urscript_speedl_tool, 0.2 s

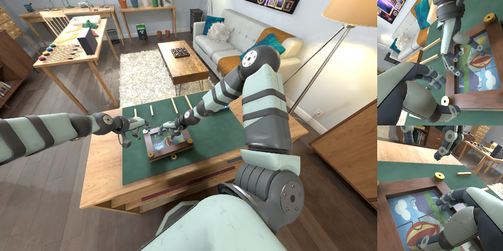R -117 554 348, -29 90 -33, -79 -3 61, 60, tips 13 3 104, 20 76 105, 5 76 105, -8 34 55. L -206 475 322, 1 100 4, -53 3 -84, 42, tips 13 -12 105, 20 -66 105, 5 -66 105, -8 -34 55. Base. Head -34 52. Camera 600, 0 79 61, 100 0 0

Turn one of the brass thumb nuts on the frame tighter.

speedl(in_tool([0.000, 0.000, 0.000, 0.00, 0.00, 0.00]), a=5) # right
rq_move(74) # right
set_thumb([0.000, 0.000, 0.000]) # right
set_index([0.000, 0.000, 0.000]) # right
set_middle([0.000, 0.000, 0.000]) # right
set_ring([0.000, 0.000, 0.000]) # right
speedl(in_tool([-0.085, -0.076, 0.006, -0.06, -0.01, -1.68]), a=5) # left
rq_move(123) # left
set_thumb([0.000, 0.000, 0.000]) # left
set_index([0.000, 0.000, 0.000]) # left
set_middle([0.000, 0.000, 0.000]) # left
set_ring([0.000, 0.000, 0.000]) # left
set_base([0.000, 0.000, 0.00])
set_head([0.00, 0.00])
